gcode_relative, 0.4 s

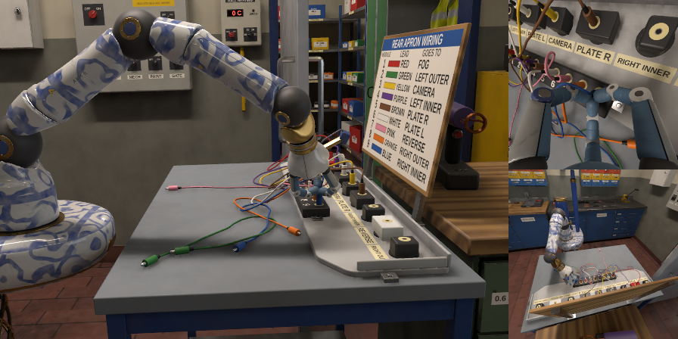R 686 47 911, 29 50 -82, -16 -82 -55, 2, tips 0 -12 131, 10 4 132, -3 1 129. Base. Camera 512 -970 1203, 3 97 -22, 100 -4 -3

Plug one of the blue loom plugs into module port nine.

G91 G1 X-3.0 Y-2.8 Z-0.6 A0.0 B0.0 C0.0 S0.0
